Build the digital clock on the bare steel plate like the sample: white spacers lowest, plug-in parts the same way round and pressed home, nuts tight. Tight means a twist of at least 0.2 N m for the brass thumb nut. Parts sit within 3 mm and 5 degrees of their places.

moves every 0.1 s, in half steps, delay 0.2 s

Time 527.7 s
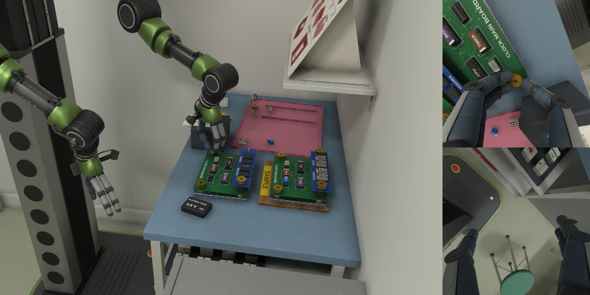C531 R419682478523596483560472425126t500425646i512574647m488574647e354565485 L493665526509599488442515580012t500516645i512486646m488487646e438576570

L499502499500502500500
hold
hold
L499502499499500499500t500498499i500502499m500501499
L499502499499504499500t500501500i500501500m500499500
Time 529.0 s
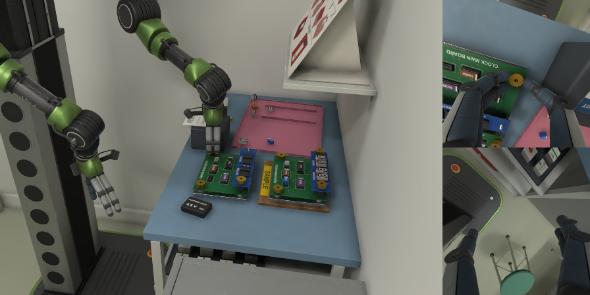C531 R419682478523596483560472425126t500425646i512574647m488574647e354565485 L494665525500600498528502596023t500521645i512480646m488481646e436576567

L497510503501574499500
hold
L500500500
L500500500500502500500
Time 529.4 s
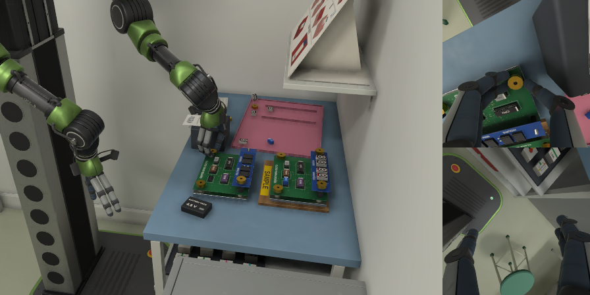C531 R419682478524596483560472425126t500425646i512574647m488574647e354565485 L494666525500600500564501577024t500521645i512480646m488480647e431577572

hold
hold
hold
L497500503t500496500i500504500m500505500
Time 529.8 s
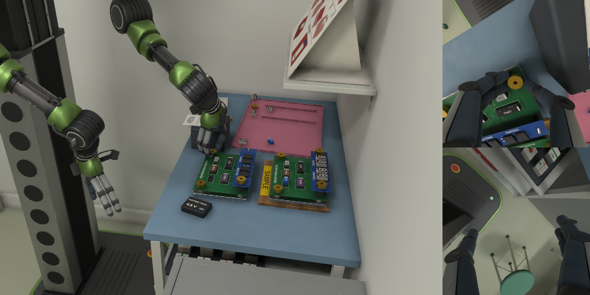C531 R419682478523596483560472425126t500425646i512574647m488574647e354565485 L494666525500600500565500576024t500521645i512480646m488480647e431577572

L497500503501500499500
Lt500496500i500504500m500505500
Lt500501500i500504500m500500499
Lt500494498i500504499m500506498
Lt500481492i500513495m500515494
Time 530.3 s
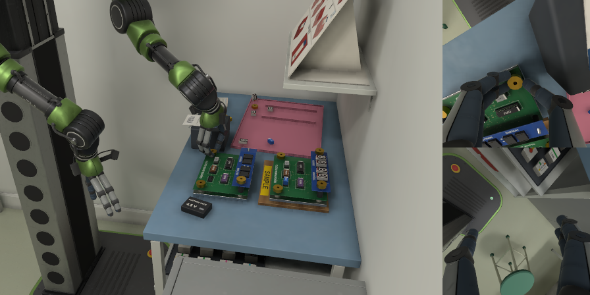C531 R419682478523596483560472425126t500425646i512574647m488574647e354565485 L494666525500600500565500576019t500519646i512483647m488482647e431577572

Lt500470484i500521490m500524490
L499500501t500469482i500523488m500525488
L499500501499510499500t500470483i500523489m500526488
L500498500499526499500t500471484
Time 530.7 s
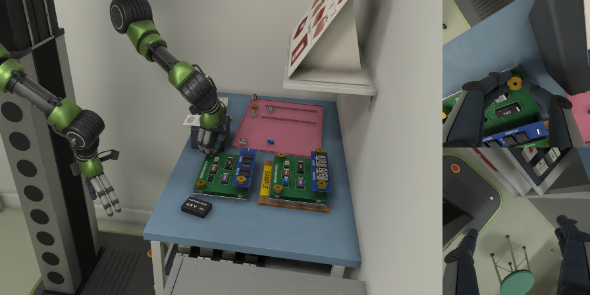C531 R419682478523596483560472425126t500425646i512574647m488574647e354565485 L494667525500600500565500576014t500516644i512485646m488483646e431577572

L500498500500540500500
L500498500500548500500
L501498499500548500500
L500498497500548500500
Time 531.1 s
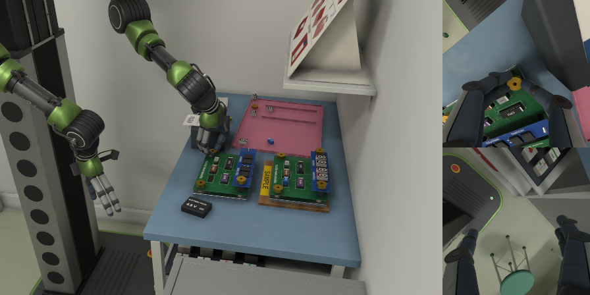C531 R419682478523596483560472425126t500425646i512574647m488574647e354565485 L494667525500600500577500563014t500516644i512485645m488483646e429578575

L500498497500548500500
L500498497499550499500
L500498497499550499500
L500498497499548499500
